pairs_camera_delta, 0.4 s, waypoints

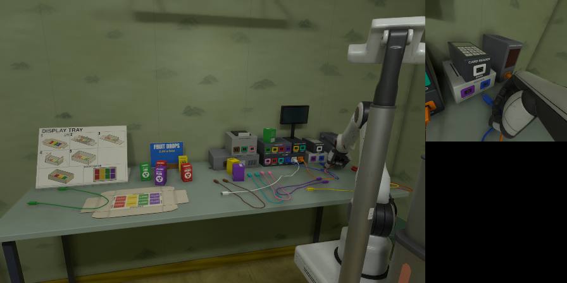R 694 157 1573, -27 78 57, 70 -25 67, 0, tips 25 56 154, 27 74 157, 9 62 99, -14 58 88, -30 56 80. Base. Camera 1391, 1 -96 -27

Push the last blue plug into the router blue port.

position x=-13 y=+1 z=+2 rotation rx=-0.6 ry=+4.4 rz=+1.7 grip=+1 thumb thumb_x=+0 thumb_y=+3 thumb_z=-1 index index_x=+1 index_y=-5 index_z=-2 middle middle_x=+0 middle_y=+0 middle_z=+0 ring ring_x=+0 ring_y=+0 ring_z=+0 little little_x=+1 little_y=+0 little_z=+0 | base forward=+0 left=+0 turn_left=+0.0
